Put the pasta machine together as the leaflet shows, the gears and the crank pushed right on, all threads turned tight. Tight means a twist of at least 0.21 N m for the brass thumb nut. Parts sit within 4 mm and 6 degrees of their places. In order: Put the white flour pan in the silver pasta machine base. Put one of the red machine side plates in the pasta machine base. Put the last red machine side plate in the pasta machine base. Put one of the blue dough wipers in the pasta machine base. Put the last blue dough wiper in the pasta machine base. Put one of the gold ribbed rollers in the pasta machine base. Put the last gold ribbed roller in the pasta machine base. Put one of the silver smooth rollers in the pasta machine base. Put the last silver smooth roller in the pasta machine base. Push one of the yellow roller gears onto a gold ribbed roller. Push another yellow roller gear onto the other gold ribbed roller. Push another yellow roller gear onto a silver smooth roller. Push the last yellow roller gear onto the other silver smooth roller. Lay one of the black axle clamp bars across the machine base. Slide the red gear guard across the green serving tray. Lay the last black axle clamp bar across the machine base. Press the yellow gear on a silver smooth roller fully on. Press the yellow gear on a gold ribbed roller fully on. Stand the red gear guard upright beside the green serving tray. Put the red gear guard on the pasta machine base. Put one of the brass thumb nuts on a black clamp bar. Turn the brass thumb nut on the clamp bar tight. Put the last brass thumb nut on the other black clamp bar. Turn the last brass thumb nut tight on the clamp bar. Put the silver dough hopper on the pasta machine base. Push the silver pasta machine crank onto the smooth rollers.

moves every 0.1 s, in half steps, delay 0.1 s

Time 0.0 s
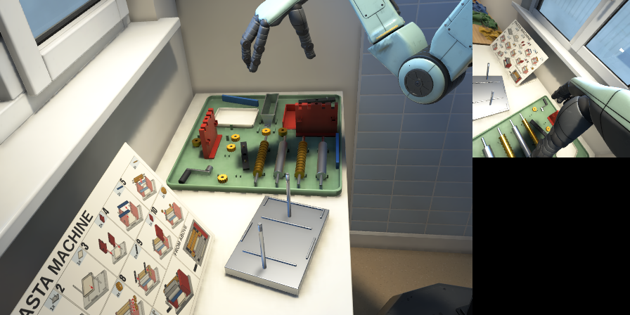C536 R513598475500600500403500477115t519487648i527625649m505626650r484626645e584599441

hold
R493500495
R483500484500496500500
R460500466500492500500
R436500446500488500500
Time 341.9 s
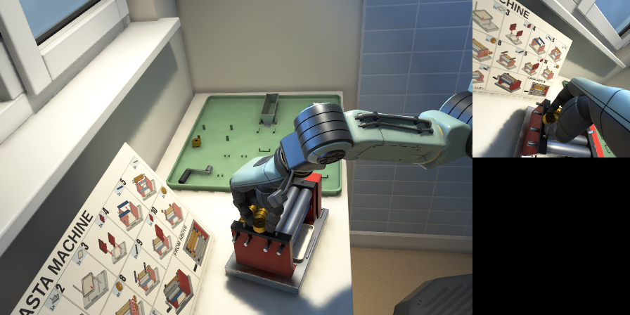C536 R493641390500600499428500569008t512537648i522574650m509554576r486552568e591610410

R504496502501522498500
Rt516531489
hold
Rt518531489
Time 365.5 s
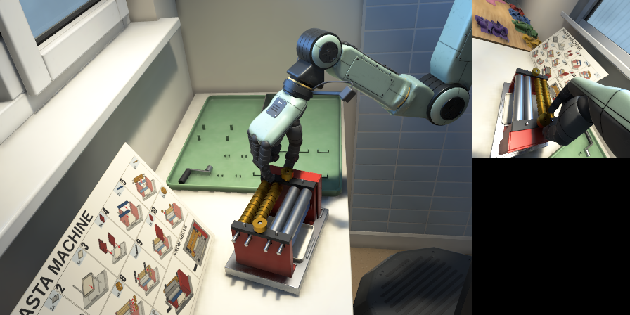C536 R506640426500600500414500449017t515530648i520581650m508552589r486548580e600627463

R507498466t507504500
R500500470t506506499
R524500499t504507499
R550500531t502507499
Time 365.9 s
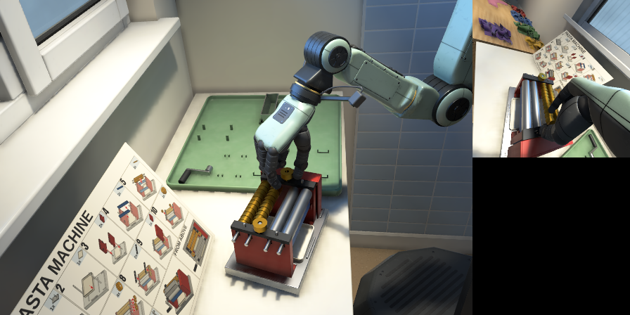C536 R509640420500600500414500449016t522531649i520581650m508552590r486548580e601627462

R531500530t499501500
R493498517t497497500
R475502518
R475502529i499496499
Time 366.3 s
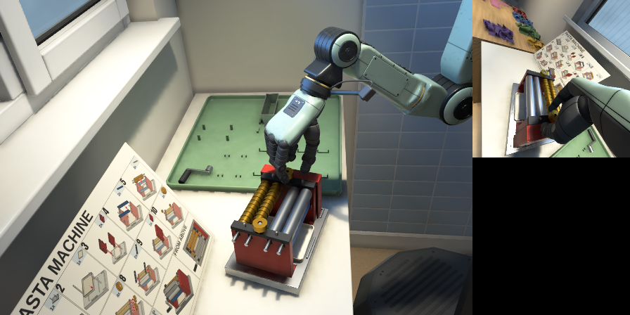C536 R513639425500600499414500449016t521533648i521584651m508552589r486548580e607629464

R492500536i499495499
R503498529
R477498499i499494499
R447500472i500493499
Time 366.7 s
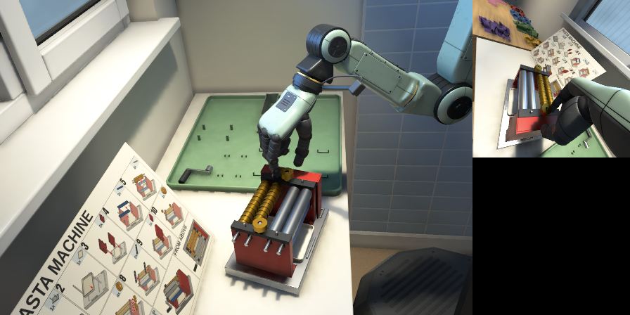C536 R510640431500600499414500449018t520531648i520584650m508552589r486548580e605628465

R468502472i500498499
R507502483i500501500
R527498483
R524498473
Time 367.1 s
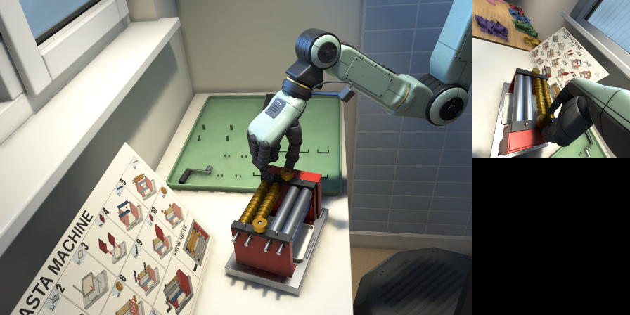C536 R506640426500600500414500449018t516529648i520580650m508552589r486548580e600627463

R507500466t504504500
R500500470t505505500
R524500499t504507500
R551500529t502507500
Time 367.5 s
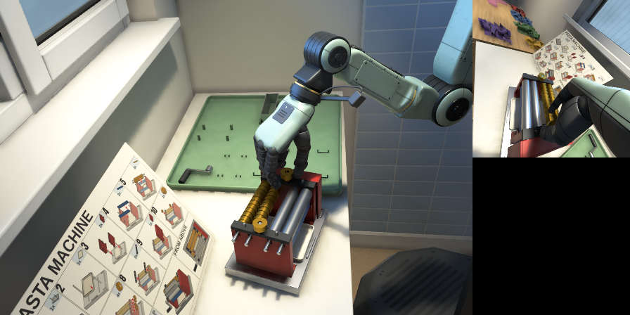C536 R509640421500600500414500449018t521529649i520580650m508552589r486548580e601627462

R533500531t500502500
R493498517t498499500
R475500518t498498500
R475500529i499496499
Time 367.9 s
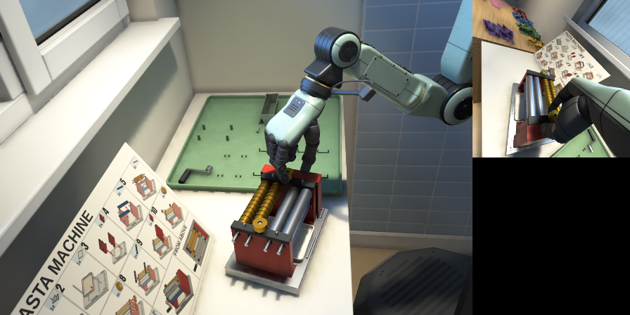C536 R513640425500600500414500449016t521533649i521584651m508552589r486548580e607629464

R492500536i499495499
R502500531
R476500501i500493499
R448500470
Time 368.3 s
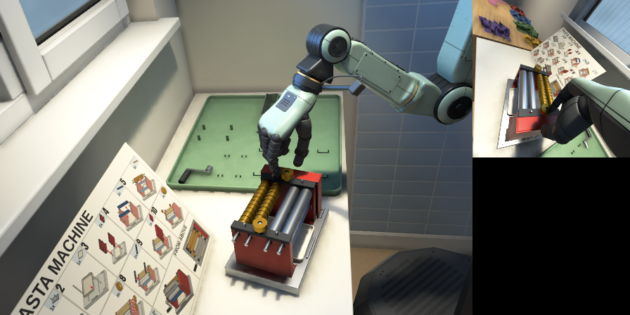C536 R510640431500600499414500449017t520532649i520583650m508552589r486548580e605628465

R467500469i500498500
R507500483i500501500
R527498483i500502500
R526500474t504503499
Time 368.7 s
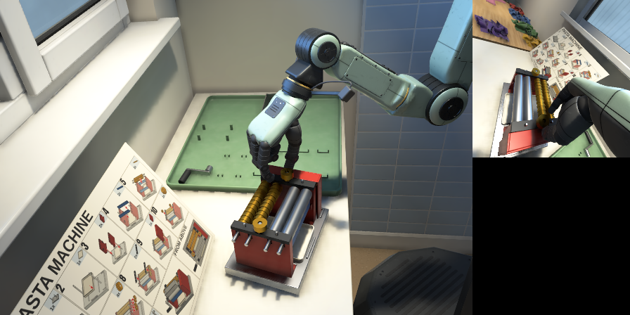C536 R506640426500600500414500449018t516529649i520580650m508552589r486548580e600627463

R509500467t505504499
R500500470t505505499
R524500499t504507499
R551500529t502507499
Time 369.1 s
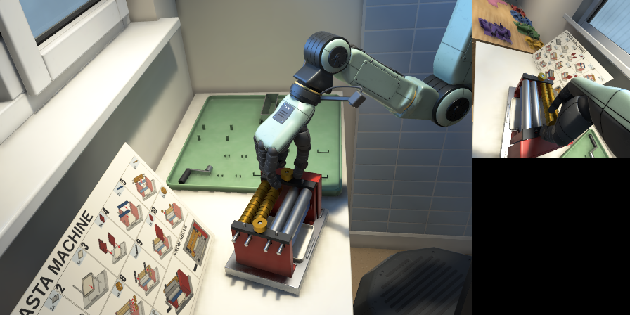C536 R509640420500600500414500449018t521529649i521581650m508552589r486548580e601627462

R531500530t500502500
R494498515t498498500
R482500508t498498501
R487500505i499497500
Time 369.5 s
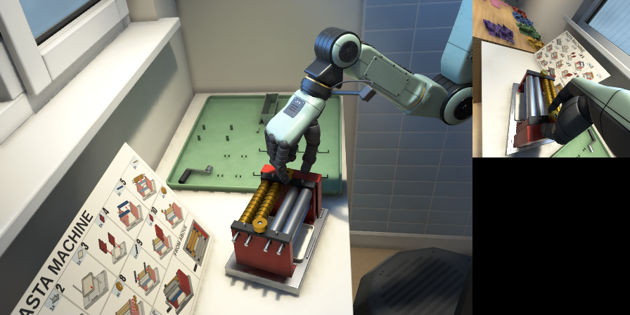C536 R513640425500600500414500449016t520532648i521583650m508552589r486548580e607629464

Ri498497500
Ri499497500
Ri499496499
R494502510i500494499
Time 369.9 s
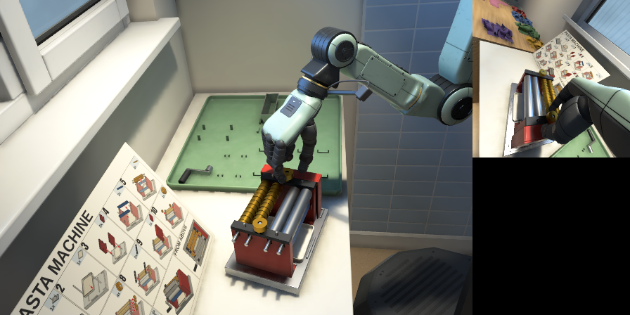C536 R512639425500600500414500449018t520532649i520585651m508552589r486548580e606628464

R486502523
R493500534i500493499
R505500535
R485500509
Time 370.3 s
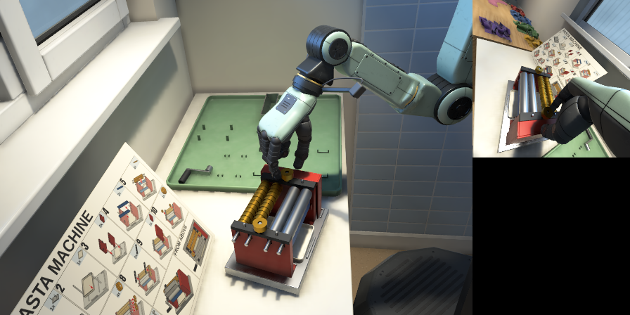C536 R510640430500600500414500449018t520531649i519585651m508552589r486548580e605628465

R452500476i501491498
R459500468
R497500481i500502500
R521500485i499504501
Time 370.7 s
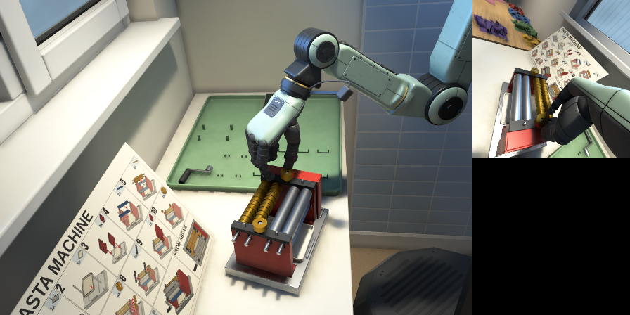C536 R504640427501600500414501449017t517528649i521576649m508552589r486548580e599627463

R527500476t503504499i499504501
R513498469t504504499
R497500466t505505499
R513500488i500501500
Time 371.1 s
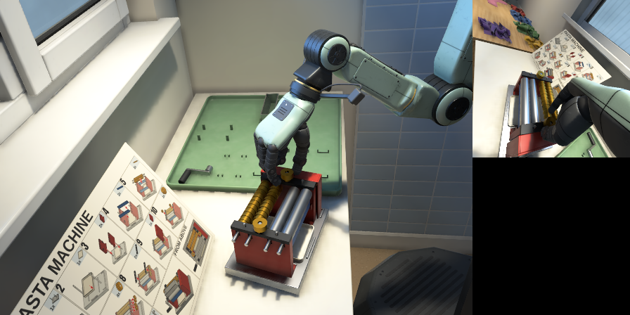C536 R508640422500600500414500449021t518527649i520580650m508552589r486548580e602627463

R548498524t502508499
R543498533t500503499
R502500520t499499500
R478502517t498498500
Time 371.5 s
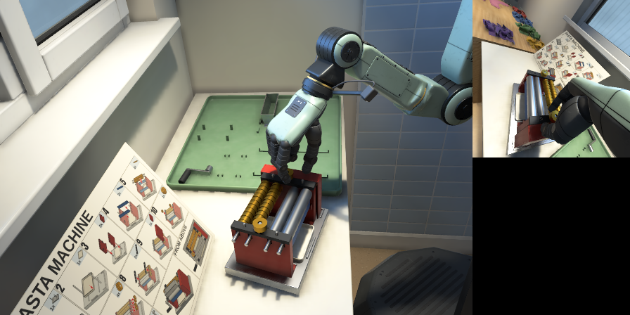C536 R515639425499600499414499449016t521533648i521585651m508552590r486548580e608629464

R474502526i499495499
R486500533
R503498534i499494499
R487498510
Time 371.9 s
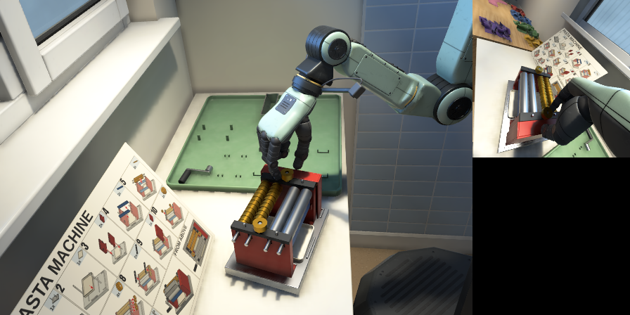C536 R510640430500600500414500449018t520532648i520585651m508552589r486548580e605628465

R452500476i501492498
R459502468i500496499
R497502481i500501500
R521498485t501502500
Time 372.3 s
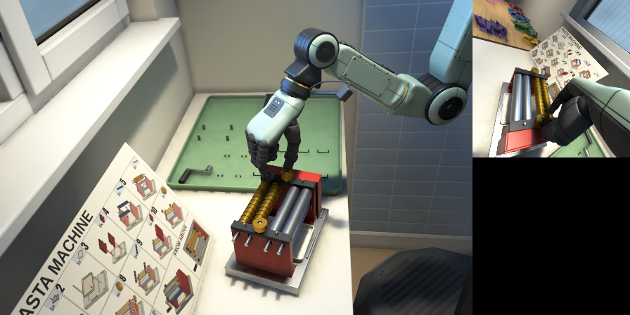C536 R504640427501600500414501449018t517528649i520578649m508552589r486548580e599627463

R527498476t504504500i500502500
R513500469
R497502466t505505500i500501500
R515500489t504506500
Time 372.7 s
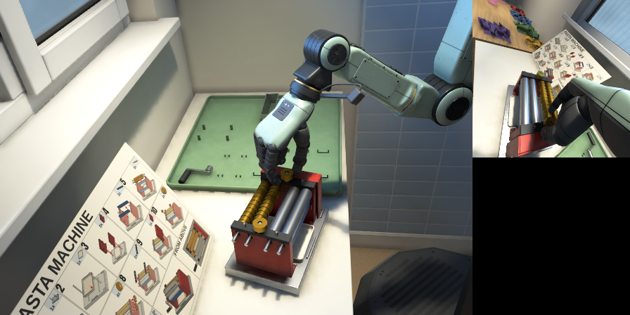C536 R508640422500600500414500449020t519527649i521580649m508552589r486548580e602627463

R548500524t502508499
R541500532t500503499
R502498520t498499500
R478500517
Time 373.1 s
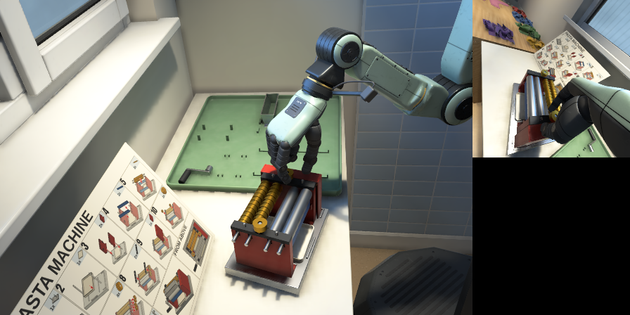C536 R514639425500600499414499449016t521534648i521585650m508552589r486548580e608629464

R474500526
R486500533i498495500
R503500534t500499500
R487498510i499493499
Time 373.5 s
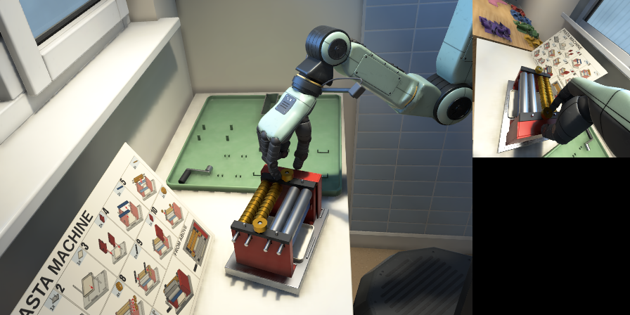C536 R510640430500600500414500449018t520532649i519585651m508552589r486548580e605628465

R452500476
R457502467i500496499
R497502481i500501500
R523498486i500502500
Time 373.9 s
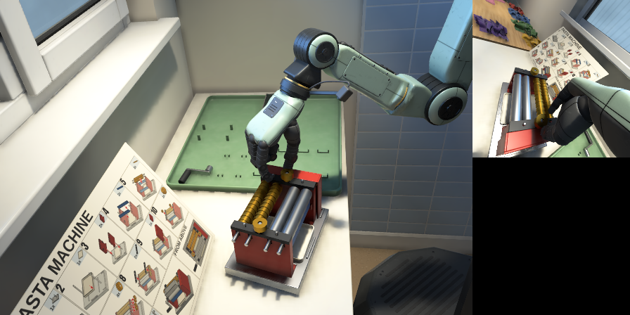C536 R504640427501600500414501449019t517527649i520579650m508552589r486548580e599627463

R529498477t503504499
R518498477t504504499
Rt504505499
R497502497
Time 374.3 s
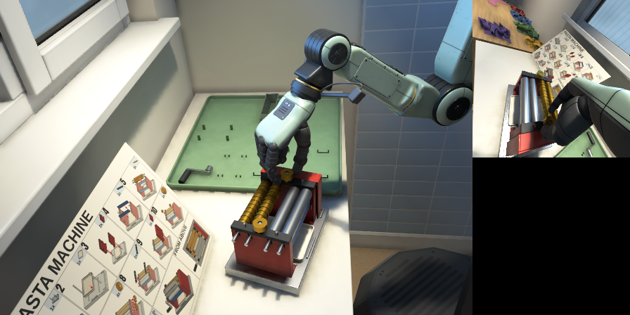C536 R509639423500600500414500449018t519530648i520580650m508552589r486548580e602628463

Rt502505500
Rt501505500
R496500490t500506500
R490500477
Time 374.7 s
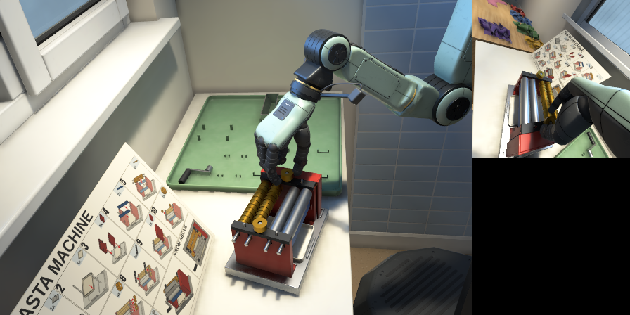C536 R509639423500600500414500449018t521530649i520581650m508552589r486548580e602628463

R514500493
R548500524t499507498
R541500532t499502499
R502500520t499498500
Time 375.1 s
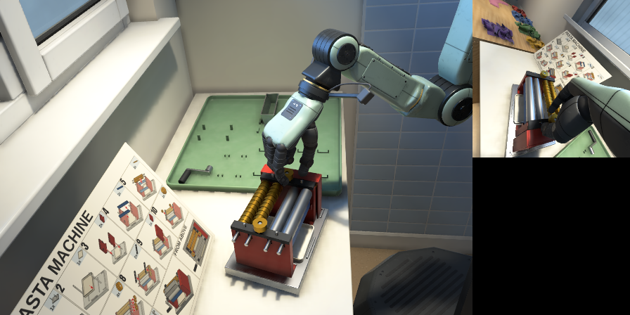C536 R514640424500600500414500449013t521535648i520581650m508552589r486548580e606628464

R478502517t499496501
R474500526i499496499
R486500533i499495499
R503500534i499494499
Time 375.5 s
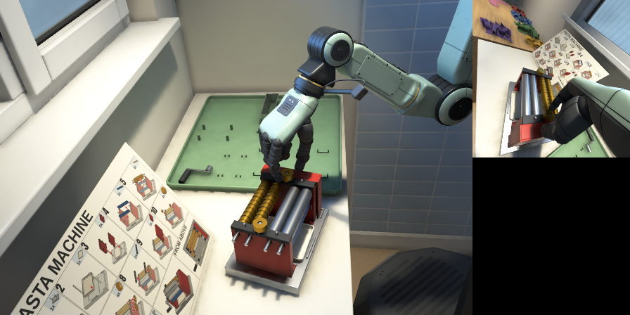C536 R510640428500600500414500449018t520532649i520585650m508552589r486548580e605628464

R487500510
R451500478i500492499
R458500470i500496500
R498500480i500501500
